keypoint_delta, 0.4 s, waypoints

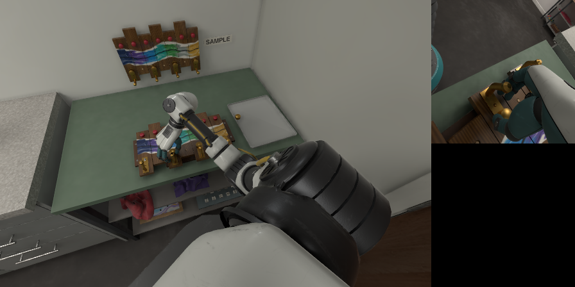R -170 634 404, 0 100 0, -72 0 -70, 32, tips 14 29 122, 24 76 125, 6 75 125, -10 40 66, -21 39 59. Base. Head -48 54. Camera 685, 0 81 59, 100 0 0

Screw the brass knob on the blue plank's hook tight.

R499499524488502489495497496t497504499m500501500r500500499l500500500 B500500500
